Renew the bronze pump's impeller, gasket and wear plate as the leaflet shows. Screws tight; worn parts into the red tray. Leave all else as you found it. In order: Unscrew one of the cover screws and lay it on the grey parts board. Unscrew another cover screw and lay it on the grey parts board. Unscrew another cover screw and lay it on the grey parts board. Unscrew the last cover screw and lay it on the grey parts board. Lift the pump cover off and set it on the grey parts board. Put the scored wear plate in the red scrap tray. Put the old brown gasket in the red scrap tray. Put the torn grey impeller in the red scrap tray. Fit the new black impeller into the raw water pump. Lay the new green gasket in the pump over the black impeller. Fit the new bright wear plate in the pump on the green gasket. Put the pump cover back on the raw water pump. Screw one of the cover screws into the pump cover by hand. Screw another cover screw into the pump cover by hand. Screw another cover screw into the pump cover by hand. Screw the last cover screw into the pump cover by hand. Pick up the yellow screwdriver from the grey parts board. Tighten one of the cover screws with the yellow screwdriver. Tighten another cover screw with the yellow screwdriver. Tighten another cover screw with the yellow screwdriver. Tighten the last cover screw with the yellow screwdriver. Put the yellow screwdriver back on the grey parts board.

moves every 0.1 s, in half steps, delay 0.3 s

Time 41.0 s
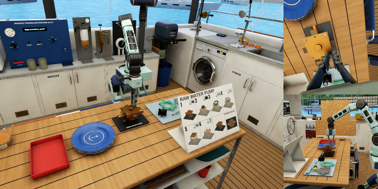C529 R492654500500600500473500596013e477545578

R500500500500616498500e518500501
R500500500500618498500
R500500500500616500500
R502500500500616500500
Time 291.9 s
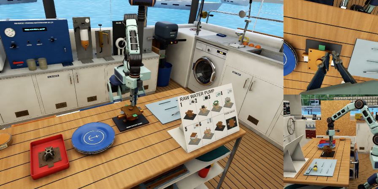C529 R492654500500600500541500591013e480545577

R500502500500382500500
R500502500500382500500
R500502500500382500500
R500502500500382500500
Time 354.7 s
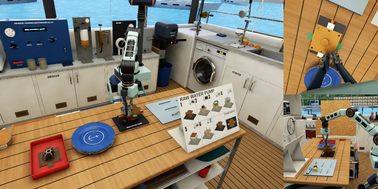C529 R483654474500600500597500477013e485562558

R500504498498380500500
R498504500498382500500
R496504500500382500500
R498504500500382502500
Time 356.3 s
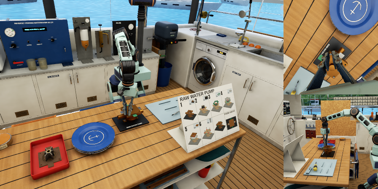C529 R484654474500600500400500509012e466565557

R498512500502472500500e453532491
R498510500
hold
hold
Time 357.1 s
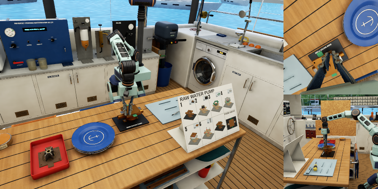C529 R484655474500600500403500478013e459570556

hold
hold
R498510500502512500500
R498510500502556500500
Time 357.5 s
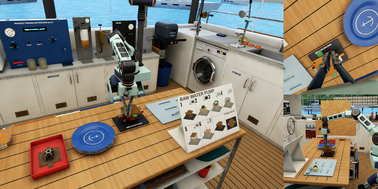C529 R484655474500600500403500478008e459569557

R498510500502600500500
R498510500500618500500
R498510500500620500500
R498510500502622500500
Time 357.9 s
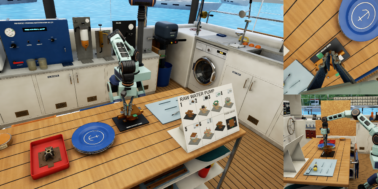C529 R484655474500600500401500515008e461568557

R498510500502624500500
R498510500502622500500
R498510500502622500500
R498510502502622500500
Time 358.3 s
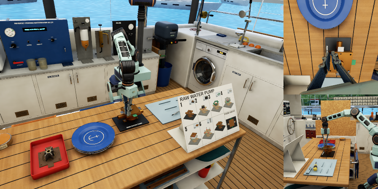C529 R484655474500600500449500586008e467565558

R498510502502624500500e518494501
R498510502502622500500
R498510502502622500500
R498510502502622500500
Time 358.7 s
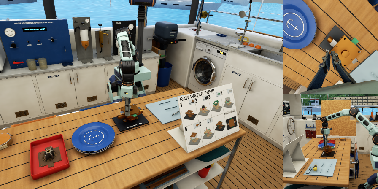C529 R484655473500600500534500594008e472564558

R498510504502622500500
R498510504502624500500
R498512504502622500500
R500512504502622500500
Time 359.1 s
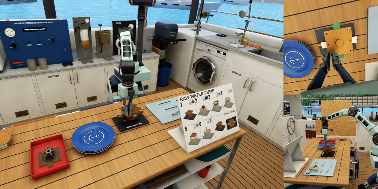C529 R484655473501600500595500533008e477562558

R500512504502622500500
R500512504502624498500
R500512504502622498500
R502512504502620500500
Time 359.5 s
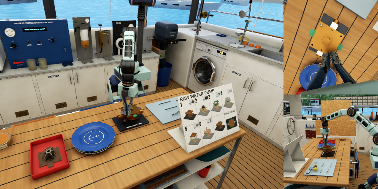C529 R483654473500600500585500447008e483562558

R502512504502622500500
R502512504502622500500
R502512502502622500500
R502512502502624498500e520506499
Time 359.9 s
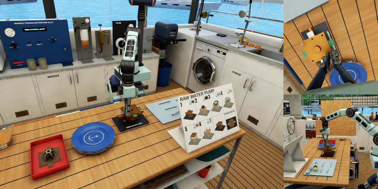C529 R483654473500600500512500401008e489562558

R502512502500622498500e520506499
R502512502500620500500e524506498
R502512502502616500500
R502512500502588500500
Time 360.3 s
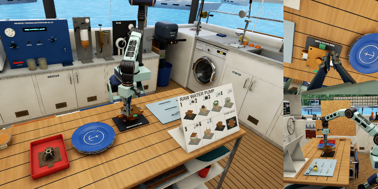C529 R483654474500600500431500428008e493563558

R502512500500558500500
R502512500500546500500
R502512500502542500500
R500514500502544500500e522514495
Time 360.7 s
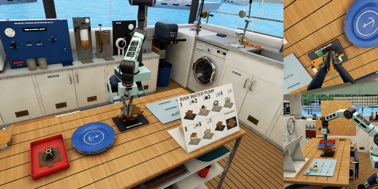C529 R483654474500600500401500483008e497564558

R500514502500540498500e544520495
R500514500500524500500e540520495
Re520512497
hold
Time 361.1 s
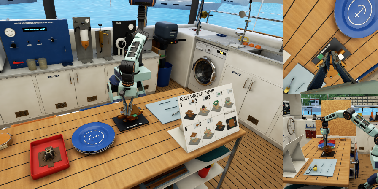C529 R483654474501600500401501512008e502566558

hold
R500514500502502500510
R500514500502502500508
hold
hold
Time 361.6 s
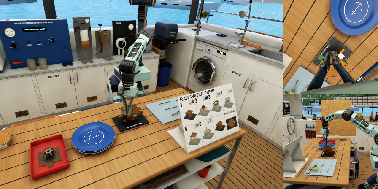C529 R484654474500600500401500515008e504567557

R502512500500502500500
R502502500
R506488502
R518472507500494500500
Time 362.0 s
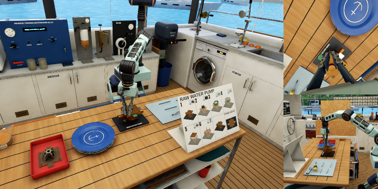C529 R483654474500600500401500515014e504567557

R537462514498482500500
R568476526500464500500
R597496538500448500500
R609504543500442500500
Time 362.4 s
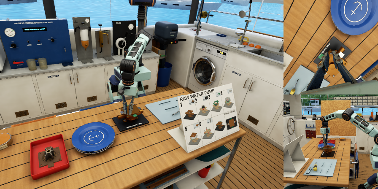C529 R486651475500600500401500512016e506564560

R613504545500440500500
R611504545500438500500
R613504545500438500500
R611504545500440500500
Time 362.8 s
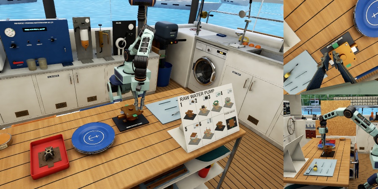C529 R506649483500600500403500474016e514558569

R611506543502440500500
R611506545502438500500
R613506547500438500500
R611504545500440498500
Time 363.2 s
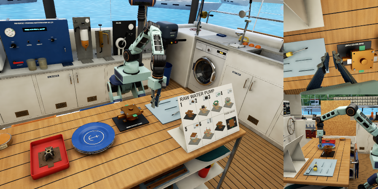C529 R530650493500600499425499433016e520555577

R611504543500440498500
R611504545500438500500
R613506547500438500500
R611506545500440498500
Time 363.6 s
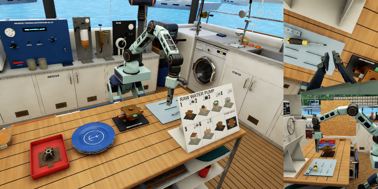C529 R555651502500600500463500407016e526555581

R611508545502440498500
R609516545500440500500
R599528540500446500500
R572548529500462498500
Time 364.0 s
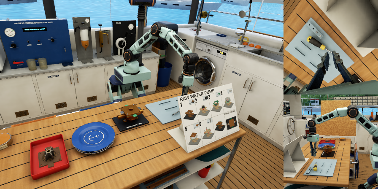C529 R579652512500600500509500400016e534560583

R545566517500476498500
R520564507500488498500
R506550502
R500526500
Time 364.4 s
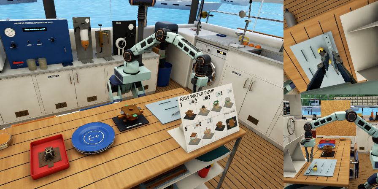C529 R598661520499600500543500410016e542568583

R500508500
hold
hold
R498512498
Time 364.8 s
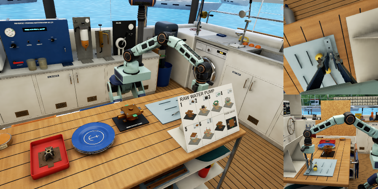C529 R599669520500600500546500411016e543571582

R496520498
R496516500
hold
R500500500
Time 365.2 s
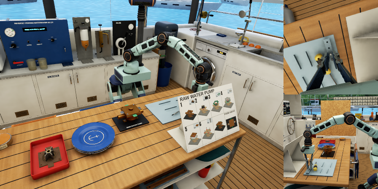C529 R599672520500600500546500411016e543571581

hold
R500502500500500500484
hold
R500500500
hold
